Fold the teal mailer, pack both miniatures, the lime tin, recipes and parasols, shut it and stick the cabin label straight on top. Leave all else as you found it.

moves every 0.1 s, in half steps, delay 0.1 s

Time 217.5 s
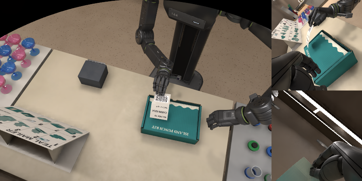C561 R530692350477516404496401484000t513535604i517543606m503542606r490538602l477540592e512723464 L578696322501600497597498478026t513480604i518442605m503441605r490440603l477439592e650650370

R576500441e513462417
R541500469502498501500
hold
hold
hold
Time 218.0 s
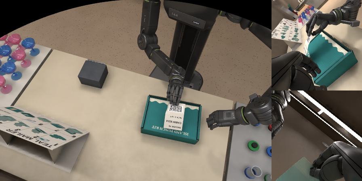C561 R540693342478517404496401484000t513535604i517543606m503542606r490538602l477540592e513719454 L578696322501600497597498478026t513480604i518442605m503441605r490440603l477439592e650650370

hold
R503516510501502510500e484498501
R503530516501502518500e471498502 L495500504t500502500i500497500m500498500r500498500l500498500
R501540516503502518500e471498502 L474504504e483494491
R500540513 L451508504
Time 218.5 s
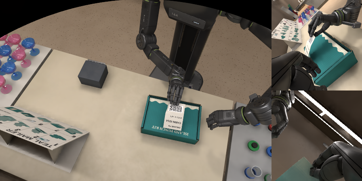C561 R540696344475516404503402483000t513535604i517543606m503542606r490538602l477540592e510718454 L578696322501600497597498478029t513481604i518440605m503440605r490439603l477438592e650650370

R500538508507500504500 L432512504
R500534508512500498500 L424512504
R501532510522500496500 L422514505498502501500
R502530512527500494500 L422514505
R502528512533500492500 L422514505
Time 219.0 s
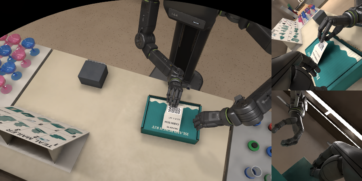C561 R540704345475526407503404472000t513535604i517543606m503542606r490538602l477540592e511720458 L563699323501600497597498477030t513482604i518439605m503439605r490438603l477437592e640650365

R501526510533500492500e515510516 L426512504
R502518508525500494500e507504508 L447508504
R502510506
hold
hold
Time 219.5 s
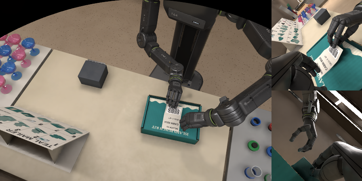C561 R541709346477541412500409458000t513534604i517543606m503542606r490539602l477540592e512721460 L553701323501600496597498477030t513482604i518439605m503439605r490438603l477437592e632651363

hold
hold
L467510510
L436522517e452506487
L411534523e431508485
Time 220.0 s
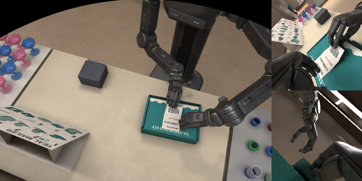C561 R541709346476541412500410457000t513534604i517543606m503542606r490539602l477540592e512721460 L549703324501600496597498477030t513482604i518439605m503439605r490438603l477437592e629651362

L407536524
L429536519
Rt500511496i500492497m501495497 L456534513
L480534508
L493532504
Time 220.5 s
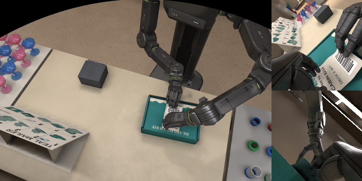C561 R541709346477541412500410457000t513534604i518543606m504542606r490539602l477540592e512721460 L536710326501600496597498477030t513482604i518439605m503439605r490438603l477437592e619654360

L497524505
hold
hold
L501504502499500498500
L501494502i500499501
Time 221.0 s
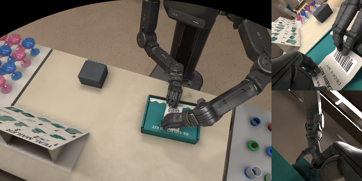C561 R541709347477541412500409457000t513534604i518543606m504542606r490538602l477540592e512721460 L536712327500600496597499477030t512482604i517440605m503439605r490438603l477437592e619655360

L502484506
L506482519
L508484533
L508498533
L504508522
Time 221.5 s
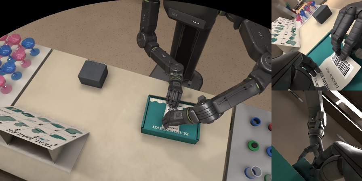C561 R541709346477541412500410457000t513534604i518543606m504542606r490538602l477540592e512721460 L537710330501600496597498477031t513482604i517438606m503439605r490438603l477437592e622654361

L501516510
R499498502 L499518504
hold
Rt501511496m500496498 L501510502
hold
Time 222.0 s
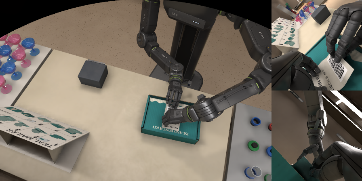C561 R541709346477541412500410457000t513534604i518543606m504542605r490539602l477540592e512721460 L537712331500600496597499477030t513482604i517440605m503439605r490438603l477437592e622655361

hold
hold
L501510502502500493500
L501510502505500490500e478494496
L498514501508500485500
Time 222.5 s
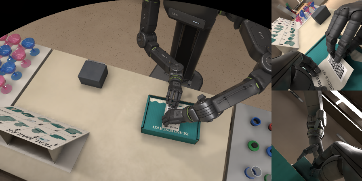C561 R541709346477541412500410457000t513534604i518543606m504542605r490539602l477540592e512721460 L537712331502600498597498477030t513482604i517440605m503439605r490438603l477437592e621655361

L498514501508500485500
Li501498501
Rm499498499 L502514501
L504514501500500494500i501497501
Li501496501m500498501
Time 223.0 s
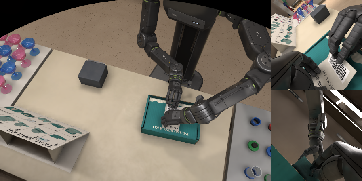C561 R540709346477542412500410457000t513534604i518543606m503542605r489539602l477540592e512722460 L536712331507600501597494477029t513482604i518441605m504440605r490438603l477437592e618654360

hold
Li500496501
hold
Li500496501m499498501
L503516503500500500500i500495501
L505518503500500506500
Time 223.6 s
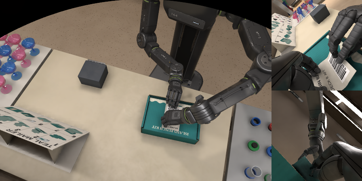C561 R540709346477541412500410457000t513534604i518543606m503542605r489539602l477540592e512722460 L537712331507600502597493477030t513482604i518440605m503439605r490438603l477437592e617654360

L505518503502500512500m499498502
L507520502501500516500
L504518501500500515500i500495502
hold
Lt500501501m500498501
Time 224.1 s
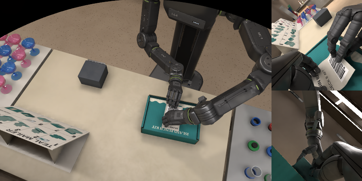C561 R541709347477541412500410457000t513534604i518543606m503542606r489539602l477540592e512722460 L537712331497600502597503477030t513481604i518438606m503439606r490438603l477437592e622657361

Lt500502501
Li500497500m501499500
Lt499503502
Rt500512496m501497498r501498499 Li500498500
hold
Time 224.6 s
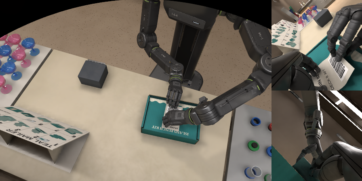C561 R541709347477541412500410457000t513534604i518543606m503542606r490539602l477540592e512722460 L537712331497600502597503477032t514481604i518435606m504438606r490438603l477437592e622656361

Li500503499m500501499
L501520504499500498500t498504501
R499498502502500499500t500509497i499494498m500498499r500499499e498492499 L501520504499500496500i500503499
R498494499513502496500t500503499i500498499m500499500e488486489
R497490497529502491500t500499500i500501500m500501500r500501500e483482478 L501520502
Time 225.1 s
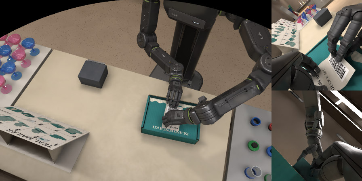C561 R541709347477542412500410457000t513533605i518543606m503542605r490540602l477540592e512721459 L537712331499600501597501477030t513481605i518438605m504439605r490438603l477437592e621655361

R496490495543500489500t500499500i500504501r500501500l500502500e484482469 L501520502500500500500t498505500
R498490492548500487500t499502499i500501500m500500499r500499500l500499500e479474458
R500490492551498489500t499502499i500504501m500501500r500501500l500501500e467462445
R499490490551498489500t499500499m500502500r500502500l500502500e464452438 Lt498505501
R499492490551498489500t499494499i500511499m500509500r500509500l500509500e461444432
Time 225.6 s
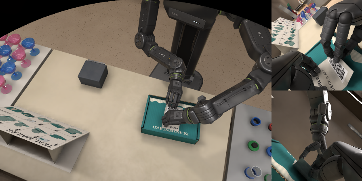C561 R540708345480567428493426433000t514531605i517542605m504543605r490540602l477541592e507715451 L537713331500600501597500477030t513482604i518439605m504440605r490438603l477437592e620655361

R499494490547500490500t498490499i500514499m500510500r500512501l500513500e463440434
R499496498536500493500t498489499i500507498m500509500r500510500e471454452 Lm500499501
R502496506t498492499i500506500r500508500l500505500
R502496512t498495500l500505500
R503494516t498496500i500501501m500501500 Lm499499501
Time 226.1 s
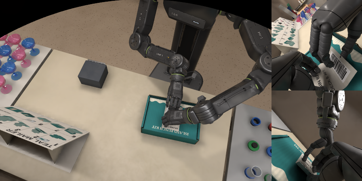C561 R540708345484584448490446416020t513522604i517554605m503554605r490553602l477553592e502708442 L537713331500600501597500477030t513482605i518439605m504440605r490438603l477437592e621655361

R503496516t499501500 Lt497505500
R502500512t501505500 Lm500498501
R502502512t501505501
R502502512
R504500513
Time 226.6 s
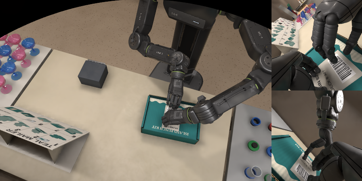C561 R541707348485584448490446416019t512523604i517554606m503554605r490555602l477557592e502709443 L537713331500600501597500477031t513483604i518439605m503440605r490438603l477437592e621655361

R503500511t500501500 L504518501500500500500
R502500508 Lt498504501
Lm500497502
hold
L502518499
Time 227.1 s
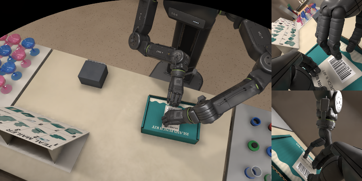C561 R542707350485584448490446416017t513524605i517554606m503554605r490555602l477557592e502709444 L537713331499600500597501477030t513482604i518439605m503440605r490438603l477437592e621655361

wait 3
Lm501496502
R499502498 Lt497505501
hold
Lm500496502
hold
hold
R494476523501488498500t500496500i500505500m500505500r500504500l500504500 L502502501
R484454543503476495500t500497500i500503500m500503500r500503500l500502500 L502488499m500495502
R449442551504468493500t500492500i500508500m500508500r500508500l500507500e405482533 L499480484
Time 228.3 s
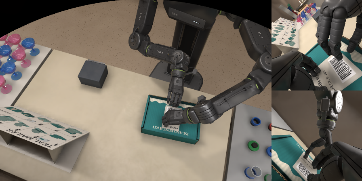C561 R541706351487584448492447416021t512523605i517556606m503556605r490557602l477559592e499709445 L537712331500600501597500477031t512483605i518439605m504439606r490438603l477437592e621655361

R412444547504466493500t500489500i500510500m500510500r500510500l500510500e382468544 L494478473498500501500t499502500m500496501
R382446540504466493500r500509500e366454555 L492490475t502497499m500501499
R369448535502468493500i500506500r500506500e367442563 L494506487t502496499m500503498
R363450531503468495500m500502500e373432570 L497520497t502496499m500504498
R363452531503470495500e382426573 L501522502
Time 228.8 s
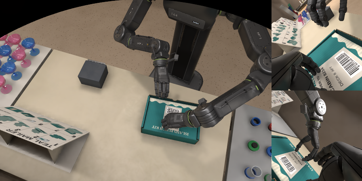C561 R520695360504586449511449415043t512511605i517567606m503567605r490568602l477569592e474701456 L536712327500600500597500477032t512483604i518439605m504438605r490438603l477437592e618655360

R374454538503480495500 L501516502
R385458547 L503508503
R395464553 L501496502
R405468552 L502484508t501495500i500503500m500501500
R434478537 L510480539501500502500t502491499i500505499m500502500
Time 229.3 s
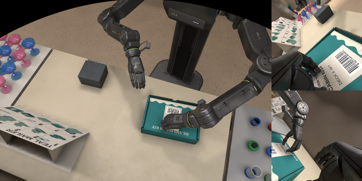C561 R499687367510586451518450415044t512511605i517568606m503567605r490568602l477569592e457689472 L536712327500600500597500477031t512482604i518439605m504439605r490438603l477437592e618656360

R465486523 L517482570t501501500i500499500m500500501
R488494510 L518496568i500498500
R499498504 L513510542m500499500e520496502
R500500500500500500500 L505522517
L500524506
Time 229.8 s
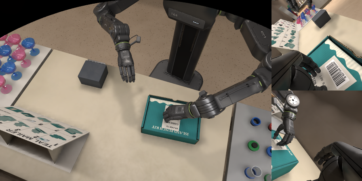C561 R492685371510586451518450415044t512511605i517568606m503567605r490568602l477569592e455686476 L538711336499600500597501477030t513482604i518439605m504439605r490438603l477437592e626654361

L499518504
L501508504
L502496501
L502484508t501499501
L509480537
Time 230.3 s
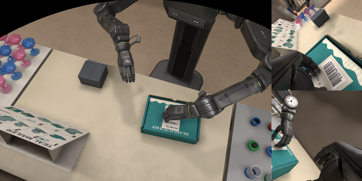C561 R492685371510586451518450415044t512511605i517568606m503567605r490568602l477569592e455686476 L538713336499600500597501477031t512483604i518439605m504439605r490438603l477437592e626654361

L516482566
L516496566
L511510543
L505520515
L501524504
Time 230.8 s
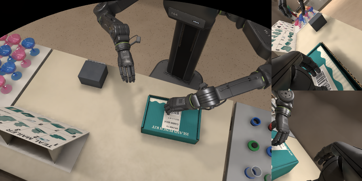C561 R492685371510586451518450415044t512511605i517568606m503567605r490568602l477569592e455686476 L540712345499600499597501477030t513482605i518439605m504439605r490438603l477437592e631653362

L501518502
L501510504
R501500502 L501498504
L504486501e499488498
L520480496499500496500
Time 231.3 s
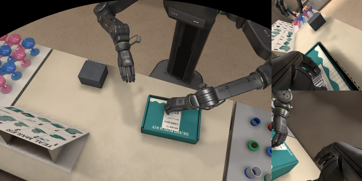C561 R492685371510586451518450415044t512511605i517568606m503567605r490568602l477569592e455687476 L540713346499600500597500477030t512482605i518439605m504439605r490438603l477437592e631653362

L538480493498500492500
L536494495
L525508499498500494500
L508516500
L502516499
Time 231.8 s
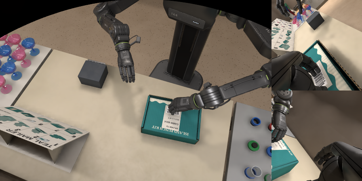C561 R492685371510586451518450415044t512511605i517568606m503567605r490568602l477569592e455687476 L546712344503600499597497477030t513482605i518439605m504439605r490438603l477437592e634651363

L501512502
L501504504
L501494504
L501486496m500499501
L492480465
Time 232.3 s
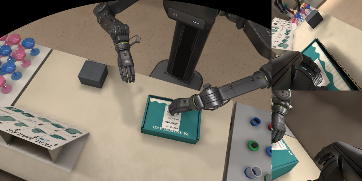C561 R492685371510586451518450415044t512511605i517568606m503567605r490568602l477569592e455687476 L546713344504600499597496477030t513482605i518439605m504439605r490438603l477437592e634652363

L485480438
L487494441
L491508463
L498516486
L501516498
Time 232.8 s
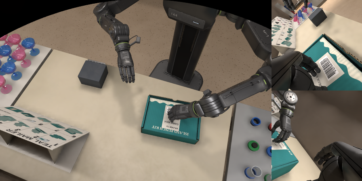C561 R492685371510586451518450415044t512511605i517568606m503567605r490568602l477569592e455687476 L544711335504600499597496477031t513482605i518439605m504439606r490438603l477437592e628653362

hold
L501504502
L501494502
L501486496
L494480466e473490494
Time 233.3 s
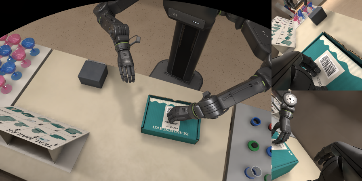C561 R492685371510586451518450415044t512511605i517568606m503567605r490568602l477569592e455687476 L543712335504600499597496477030t513482605i518439605m504439605r490438603l477437592e628654362

L486480439
L487492443
L492508465
L498516488
L501516498
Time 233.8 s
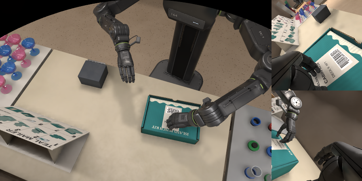C561 R492685371510586451518450415044t512511605i517568606m503567605r490568602l477569592e455687476 L541711326504600499597496477031t513482605i518439605m504439606r490438603l477437592e622654361

hold
hold
L501494502
L505482503t500503500i500497500m500498500r500498500l500497500
L526454505t500507500i500493500m500492500r500494500l500493500
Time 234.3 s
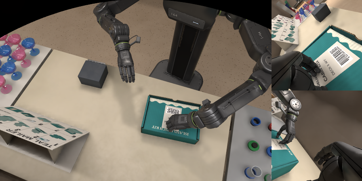C561 R492685371510586451518450415044t512511605i517568606m503567605r490568602l477569592e455687476 L541712326504600499597496477031t513482605i518439605m504439605r490438603l477437592e622654361

L553430509t500502500i500498500m500498500r500498500l500498500
L582424515t500506500i500495500m500494500r500494500l500495500
L601432518t500510500i500491500m500491500r500491500l500492499e589468523
L613444520t500515500i500485500m500485500r500486500l500488498
L616450519t500513500i500487500r500488499l500491498
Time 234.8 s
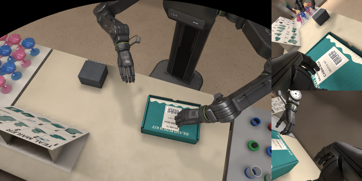C561 R492685371510586451518450415044t512511605i517568606m503567605r490568602l477569592e455687476 L554700328503600498597496477050t513492605i518429605m503429605r489429603l477427592e637648364

L617454521r500492499
L619454521l500497499
L619454521
L613456520
L582468515
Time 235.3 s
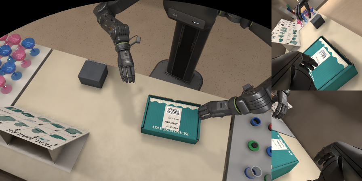C561 R492685371510586451518450415044t512511605i517568606m503567605r490568602l477569592e455687476 L578690331503600498597496477070t513502605i518419605m503420605r489419602l477419589e656648374

hold
L516494506
hold
hold
hold
